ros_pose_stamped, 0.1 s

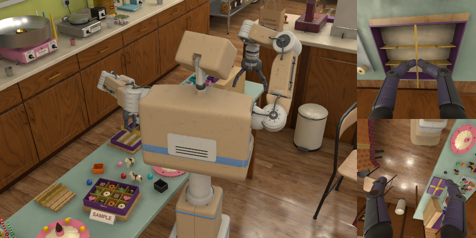R 385 -139 443, 0 0 -100, 0 100 0, 126, tips 0 -74 146, 0 74 147. L 410 508 71, 5 -2 -100, -97 24 -6, 0, tips 0 8 145, 0 -6 146. Base. Camera -1256 -324 1298, 80 26 -54, 30 -95 -3
right_pose: {position: {x: 0.3850, y: -0.1392, z: 0.4428}, orientation: {x: 0.000, y: -1.000, z: 0.001, w: 0.001}}
right_gripper: {position: 0.1261}
right_thumb: {thumb_x: 0.0000, thumb_y: -0.0744, thumb_z: 0.1461}
right_index: {index_x: 0.0000, index_y: 0.0736, index_z: 0.1467}
left_pose: {position: {x: 0.4099, y: 0.5082, z: 0.0711}, orientation: {x: -0.616, y: 0.787, z: -0.023, w: 0.017}}
left_gripper: {position: 0.0000}
left_thumb: {thumb_x: 0.0000, thumb_y: 0.0084, thumb_z: 0.1451}
left_index: {index_x: 0.0000, index_y: -0.0055, index_z: 0.1461}
base: {forward: 0.0000, left: 0.0000, turn_left: 0.000}

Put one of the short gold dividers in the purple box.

right_pose: {position: {x: 0.3855, y: -0.1392, z: 0.4426}, orientation: {x: 0.000, y: -1.000, z: 0.000, w: 0.000}}
left_pose: {position: {x: 0.4108, y: 0.5063, z: 0.0637}, orientation: {x: -0.616, y: 0.787, z: -0.023, w: 0.017}}
left_gripper: {position: 0.0006}
left_thumb: {thumb_x: 0.0000, thumb_y: -0.0006, thumb_z: 0.1408}
left_index: {index_x: 0.0000, index_y: 0.0084, index_z: 0.1397}
base: {forward: 0.0000, left: 0.0001, turn_left: 0.000}
